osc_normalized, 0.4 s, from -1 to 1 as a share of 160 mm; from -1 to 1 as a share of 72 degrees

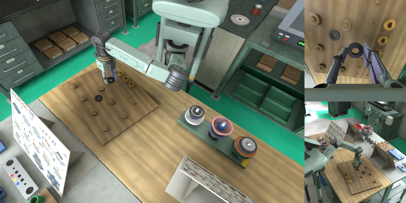R 551 -282 142, 1 -1 -100, -95 31 -1, 44. Base. Camera 1059 138 835, -54 -17 -82, -37 93 5

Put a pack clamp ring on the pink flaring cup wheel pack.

[0.001, 0.584, 0.086, 0.000, 0.000, 0.000, 0.47, 0.000, 0.000, 0.000]
